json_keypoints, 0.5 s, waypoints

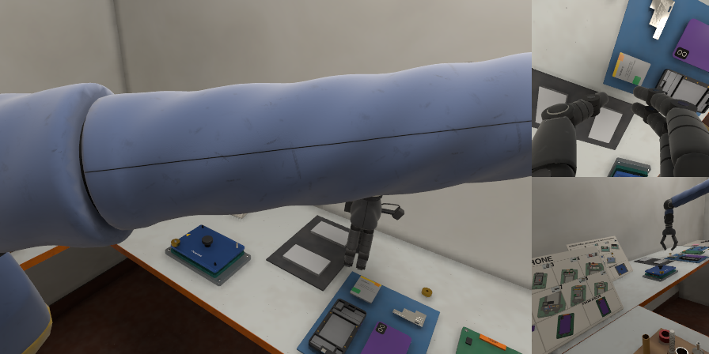R 692 -559 104, -1 1 -100, -100 -8 1, 40, tips 0 -32 177, 15 30 178, -15 30 178. Base. Camera -61 -608 695, 82 34 -47, 40 -92 4
{"arm": {"points": [692.8, -559.4, 224.3, 721.9, -556.3, 104.1, 662.4, -561.2, 104.5], "thumb": [0.0, -31.7, 176.8], "index": [15.2, 30.5, 178.1], "middle": [-15.2, 30.3, 178.2]}, "base": [0.0, 0.0, 0.000]}

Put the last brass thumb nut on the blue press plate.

{"arm": {"points": [720.9, -678.3, 225.4, 741.3, -656.5, 105.4, 700.0, -699.5, 105.4], "thumb": [0.0, -31.8, 176.8], "index": [15.2, 30.6, 178.0], "middle": [-15.2, 30.4, 178.1]}, "base": [-0.1, 0.0, 0.000]}
